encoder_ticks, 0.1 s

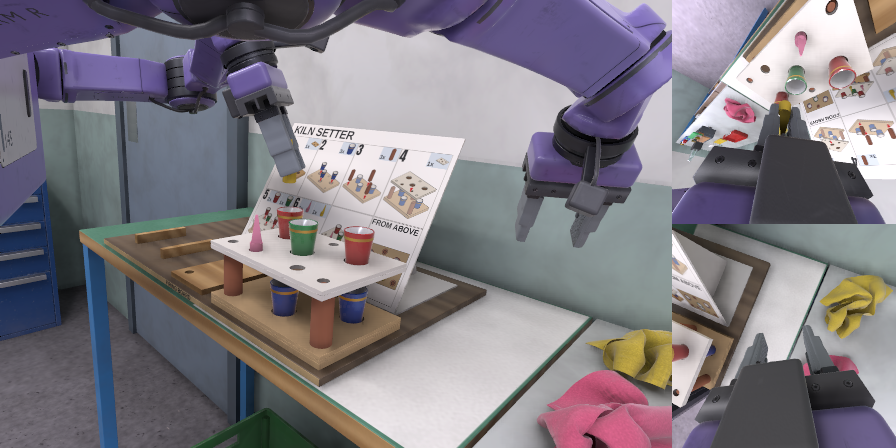R joints 106 43 64 59 -28 -69 -31, 697 -288 186, 34 45 -83, 80 -60 0, 52. L joints 89 12 105 106 34 114 22, 437 -91 237, 34 -21 -92, 52 85 0, 17. Torso joints 745. Base. Camera 246 -637 307, 42 87 -25, 91 -42 6
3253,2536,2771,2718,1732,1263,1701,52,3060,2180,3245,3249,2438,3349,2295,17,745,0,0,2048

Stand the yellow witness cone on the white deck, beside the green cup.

3253,2535,2771,2718,1732,1263,1701,52,3036,2089,3205,3180,2394,3317,2357,0,745,0,0,2048
